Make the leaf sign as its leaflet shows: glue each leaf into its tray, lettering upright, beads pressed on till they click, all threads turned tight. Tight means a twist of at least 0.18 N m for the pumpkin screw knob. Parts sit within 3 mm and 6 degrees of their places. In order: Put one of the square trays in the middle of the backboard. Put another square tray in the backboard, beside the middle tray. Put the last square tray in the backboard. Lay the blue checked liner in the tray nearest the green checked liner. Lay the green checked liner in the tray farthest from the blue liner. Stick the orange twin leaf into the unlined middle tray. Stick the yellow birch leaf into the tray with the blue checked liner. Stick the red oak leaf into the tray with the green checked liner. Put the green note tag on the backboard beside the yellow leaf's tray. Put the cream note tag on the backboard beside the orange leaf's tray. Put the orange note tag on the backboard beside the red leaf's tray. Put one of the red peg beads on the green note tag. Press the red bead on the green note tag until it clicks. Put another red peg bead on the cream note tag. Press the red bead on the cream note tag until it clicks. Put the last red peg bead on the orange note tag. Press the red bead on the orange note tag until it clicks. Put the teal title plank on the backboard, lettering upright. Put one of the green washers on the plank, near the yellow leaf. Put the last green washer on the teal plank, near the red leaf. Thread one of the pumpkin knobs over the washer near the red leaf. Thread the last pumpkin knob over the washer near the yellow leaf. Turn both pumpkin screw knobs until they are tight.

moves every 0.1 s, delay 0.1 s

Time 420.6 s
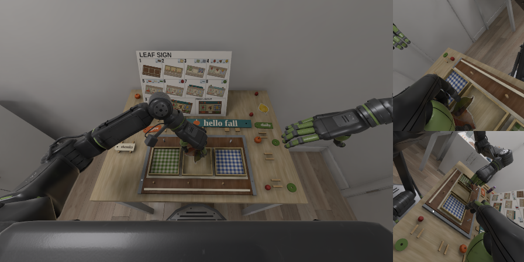C556 R590605306500600500400500501096t515464606i521630607m504631608r488631604l470624585e634551239 L500631310500600497405501533030t515486624i515427625m506455563r490457556l478459551e412600292 E500556

L503529495
L500525498
L499519500500500500500
L499510499
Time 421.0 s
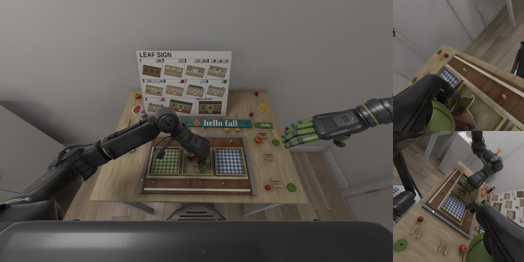C556 R590605306500600501400500501096t515464606i521630607m504631608r488631604l470624585e634551239 L501642309500600497405501533030t515486624i515427625m506455563r490457556l478459551e413605288 E500556

hold
L499499499
R499499499
hold
hold
L499499500
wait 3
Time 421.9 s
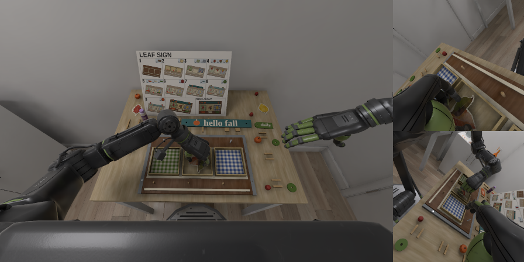C556 R590606307500600501400500501096t515464606i521630607m504631608r488631604l470624585e634551239 L501643309500600497406501533030t515486624i515427625m506455563r490457556l478459551e413605288 E500556

L499502500499500499500
L499506501
L499506500499500499500
L499504499
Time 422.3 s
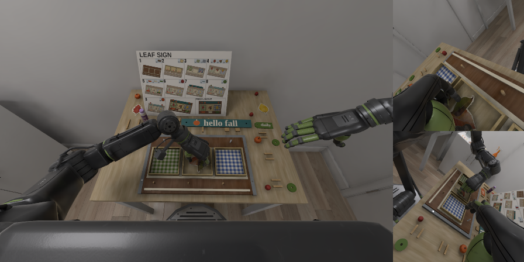C556 R590606307500600501400500501096t515464606i521630607m504631608r488631604l470624585e634551239 L501645309501600495406503533030t515486624i515427625m506455563r490457556l478459551e413606287 E500556

hold
hold
Lt500495500i500505500m500500501r500500501l500500501
Lt500497500i500500501m500501505r500501502l501502502
Lt500500501i500495500m500500506r500501505l500501504
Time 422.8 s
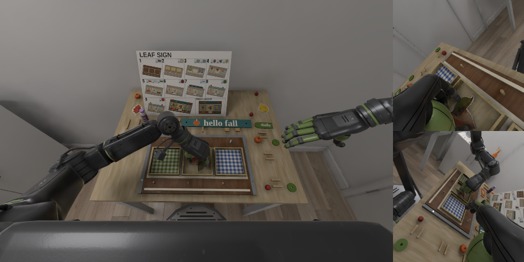C556 R590606307500600501400500501096t515464606i521630607m504631608r488631604l470624585e634551239 L501645309502600495406503533030t515486624i515427626m506456565r490457557l478459552e413606287 E500556

Lt500501500i500493500m500500506r500502507l501502507
Li500492500m500500506
Lt500502500i500496500r500501504
Li500499500
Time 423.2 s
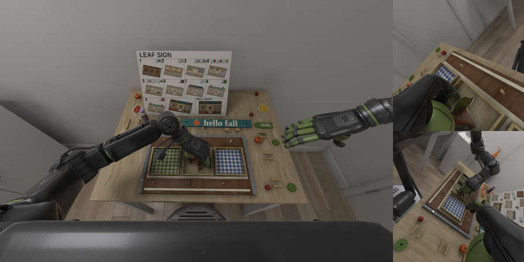C556 R590606307500600501400500501096t515464606i521630607m504631608r488631604l470624585e634551239 L501645309501600495406503533034t515486624i515419625m506456573r490460565l479461559e413606287 E500556

Lr500500502
Lt500502500r500500501
hold
L499498499
L499495499
L499494500
Lt500500501
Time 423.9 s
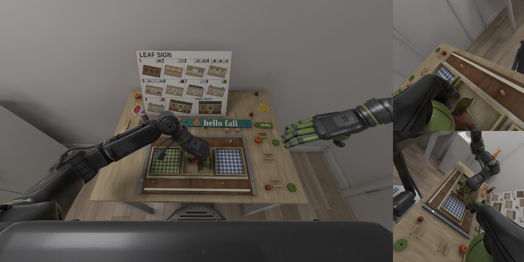C556 R590605307500600500400500501096t515464606i521630607m504631608r488631604l470624585e634551239 L501644309501600495406503533035t515488624i515419625m506456574r490460566l479461559e413605287 E500556

Lt500499500
hold
hold
Lt500490500i500510500
Lt500494500i500507500r500500499
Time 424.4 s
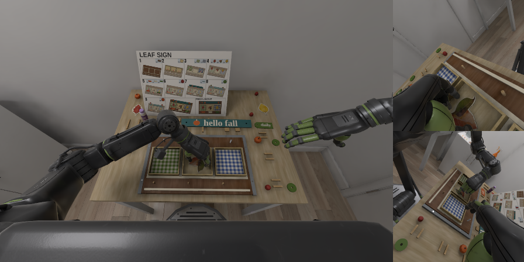C556 R590605307500600501400500501096t515464606i521630607m504631608r488631604l470624585e634551239 L501644309502600495406503533031t515485624i515422626m506456574r490460566l479461559e413605288 E500556

Lt500497500i500503500r500501500
Lt500497500i500504500r500500501
hold
Lt500496499i500505499r500499500
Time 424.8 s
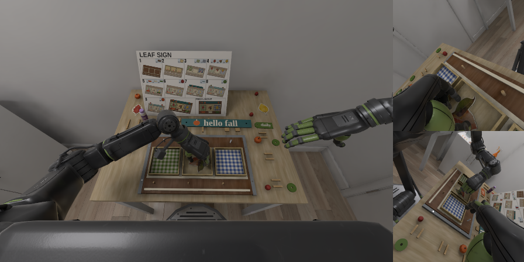C556 R590605307500600501400500501096t515464606i521630607m504631608r488631604l470624585e634551239 L501644309502600495406503533022t515479625i515428626m506456574r490460566l479461559e413605288 E500556

Lt501485497i502515496m500500498r500500497l500499498
Lt500499500i499500500m500500501r500500499l500500501
L499500499i499496501r500500501l500500501
L499503499
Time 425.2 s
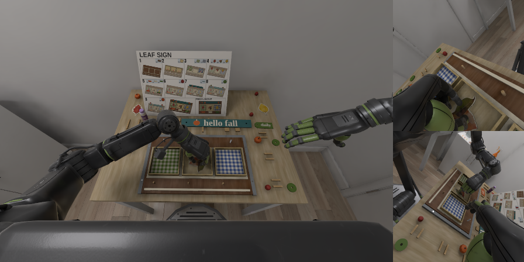C556 R590605307500600501400500501096t515464606i521630607m504631608r488631604l470624585e634551239 L501644309502600495406503533015t515474624i515432625m506456574r490460566l479461560e413605287 E500556

L499504499
L499503499i500499500
L499502499
hold
hold
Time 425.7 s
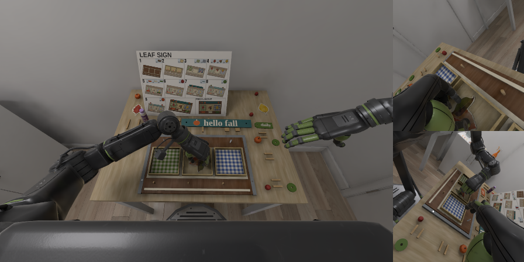C556 R590606307500600501400500501096t515464606i521630607m504631608r488631604l470624585e634551239 L501645309501600495406503533019t516477624i515430625m506456575r490460566l479461560e413606287 E500556

L499502499t499501500
hold
hold
Lt499501501
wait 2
L499496499
L498489499
L498480499
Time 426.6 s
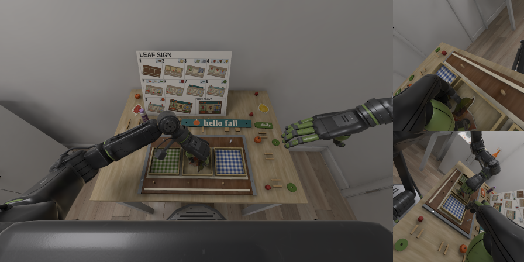C556 R590606307500600500400500501096t515464606i521630607m504631608r488631604l470624585e634551239 L501644309501600495406503533020t515478625i515430625m506456575r490460566l479461560e413605288 E500556

L499476499t500499499
L499478499
L499483499
L499491499
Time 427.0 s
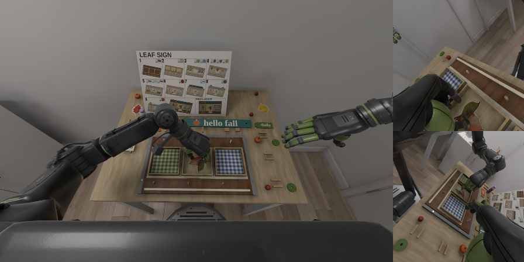C556 R590605307500600501400500501096t515464606i521630607m504631608r488631604l470624585e634551239 L501635309502600495406503533019t515477624i515430625m506456575r490460566l479461560e413602290 E500556

hold
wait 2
Rt500500501i499499501m500498501
Rt500505505i497494506m500484506r499491505l499500500
Rt503512511i496486512m500442502r499454511l501482514
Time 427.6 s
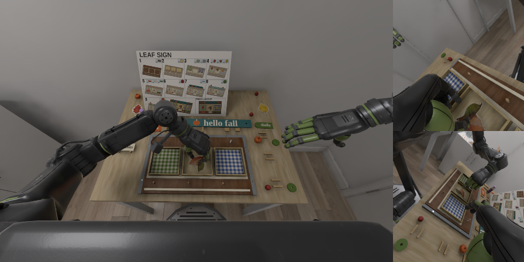C556 R590605306500600501400500501096t515464607i521629608m504629609r488630604l470624585e634551239 L501634309502600495406503533019t515477624i515430625m506456575r490460566l479461560e413602291 E500556

Rt502518513i495480513m502423478r501420488l505440516
Rt501518511i496482510m503439462r502427464l509421488
Rt501512506i498489505r501461455l507442459
Rt499506503l503478463
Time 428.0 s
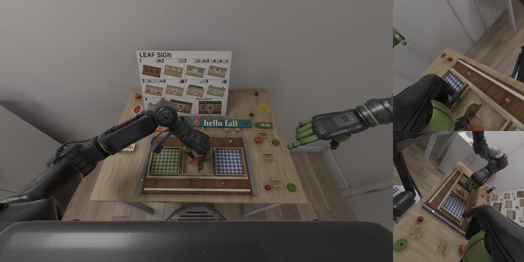C556 R590606306500600501400500501079t517484621i515608623m506547584r488545585l477548590e634551239 L501634309502600495406503533019t515477624i515430625m506456575r490460566l479461560e413602291 E500556

Rt498502501m500498494r501499492l501497484
Rr501500498
R497502504t499512502i500489502r500500498l501500496 L494498499
R495507513500499500500t499515502 L485495499500498500500
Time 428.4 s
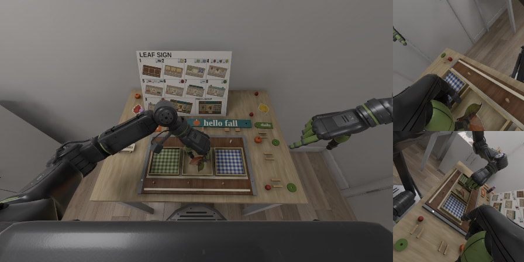C556 R590606307500600501400500501071t515488623i515605624m506544574r490540568l479539563e634552240 L501634309502600495406503533019t515477624i515430625m506456575r490460566l479461560e412602290 E500556

R491512524t500514501i500487501 L474491499500497500500e476490493
R488518535500498500500t500510500i500489500 L463488498501496500500
R486522542500498500500t500509500i500490500 L456486498501496501500
R485523544500498500500t500501500i500501500 L453485498500495501500
